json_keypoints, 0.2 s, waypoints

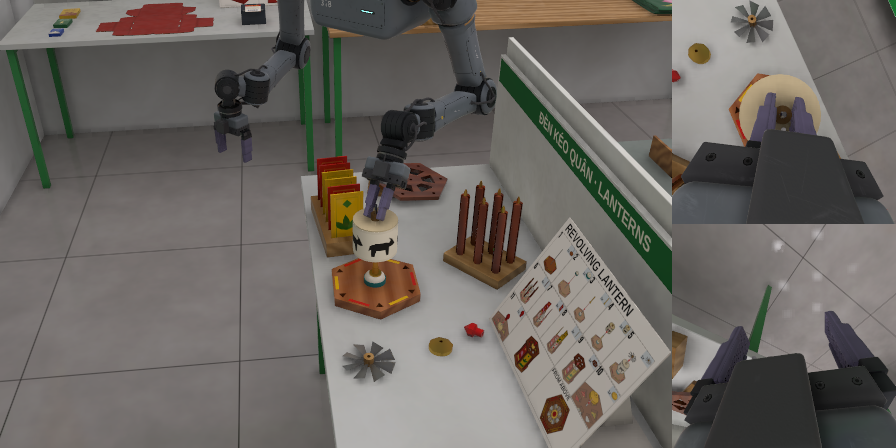R 260 -293 132, 0 0 -100, 0 -100 0, 94. L 401 316 219, 61 12 -78, 19 -98 0, 21. Base. Camera 1536 1134 1080, -65 -54 -54, -63 78 -2
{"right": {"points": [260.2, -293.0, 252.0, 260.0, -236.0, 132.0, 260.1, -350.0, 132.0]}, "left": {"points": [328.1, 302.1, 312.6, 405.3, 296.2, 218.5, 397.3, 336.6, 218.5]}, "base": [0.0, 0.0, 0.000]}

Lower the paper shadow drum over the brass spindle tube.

{"right": {"points": [260.2, -292.6, 252.1, 260.1, -235.6, 132.1, 260.1, -349.6, 132.1]}, "left": {"points": [327.8, 301.9, 306.3, 404.7, 299.2, 212.6, 397.9, 333.6, 212.5]}, "base": [0.3, 0.3, 0.000]}
